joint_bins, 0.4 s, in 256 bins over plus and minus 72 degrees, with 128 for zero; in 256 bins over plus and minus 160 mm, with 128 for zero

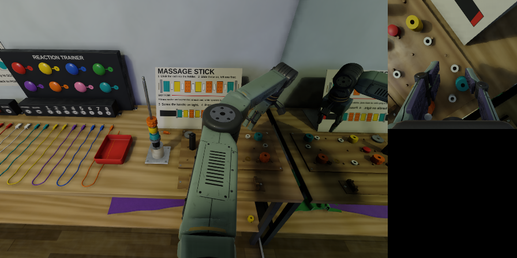R joints -9 93 90 46 102 97 82, 914 -109 98, 8 25 -97, 88 -47 -4, 47. Torso joints 616. Base. Head 11 42. Camera 238 17 623, 73 15 -67, 20 -98 0

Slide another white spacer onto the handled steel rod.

129 123 130 126 130 123 127 100 128 128 128 128 128 128
